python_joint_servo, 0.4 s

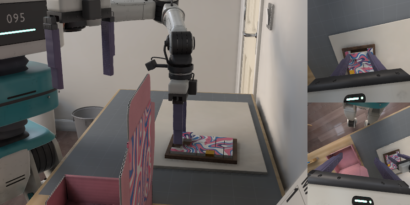R joints 114 11 -86 95 -66 96 -94, 372 12 282, 0 0 -100, 0 100 0, 128. L joints 94 68 -106 115 -94 78 -104, 400 321 54, 1 0 -100, -49 87 0, 70. Torso joints 349. Base. Camera 1004 -509 491, -61 72 -32, 77 64 0
right.servo_j([1.987, 0.198, -1.500, 1.652, -1.148, 1.682, -1.649])
right.gripper.move(0.128)
left.servo_j([1.641, 1.185, -1.858, 2.001, -1.645, 1.356, -1.810])
left.gripper.move(0.070)
torso.move(0.349)
base.move(0.000, 0.000, 0.000)

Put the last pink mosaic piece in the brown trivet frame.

left.servo_j([1.636, 1.196, -1.859, 2.023, -1.650, 1.357, -1.799])
left.gripper.move(0.066)
